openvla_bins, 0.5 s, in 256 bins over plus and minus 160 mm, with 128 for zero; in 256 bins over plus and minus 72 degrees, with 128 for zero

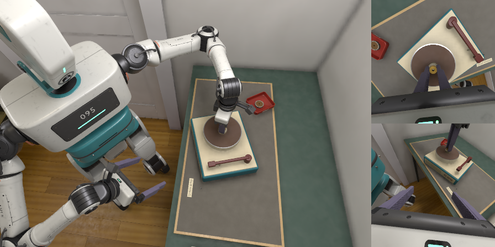R -134 179 828, 53 -10 84, 72 58 -38, 128. L 157 16 943, 6 50 86, -39 80 -44, 23. Base. Camera 963, -6 -50 -86

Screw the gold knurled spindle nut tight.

128 128 128 128 128 128 255 128 128 128 134 181 218 0 128 128 128
